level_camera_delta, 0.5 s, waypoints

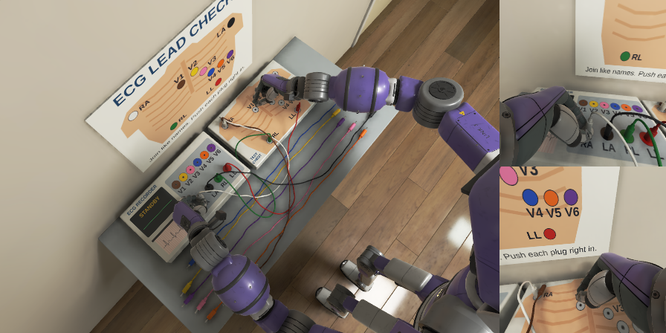R 15 970 503, -51 82 -26, -45 0 89, 0, tips 15 41 124, 18 53 126, 6 43 68, -10 42 60. L -160 984 196, 18 81 55, 95 1 -33, 6, tips 15 -31 125, 16 -62 125, 6 -44 74, -10 -40 66. Base. Camera 1054, -1 96 29, 100 1 0

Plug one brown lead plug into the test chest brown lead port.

R500500500t500504499i500497499m500500500r500500500 L503493505499500500501t500500500i500499500m500500500r500500499 B500500500
